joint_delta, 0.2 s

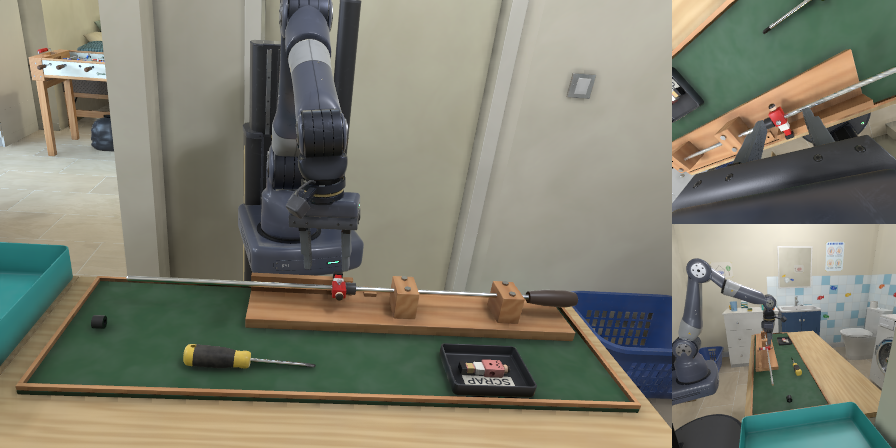R joints 8 24 87 7 69 16, 483 -32 913, 2 11 -99, -44 -89 -10, 54. Torso joints 386. Base. Camera 1200 -271 1332, -86 30 -42, 29 95 8

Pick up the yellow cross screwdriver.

R593543463583514543500 B500500500
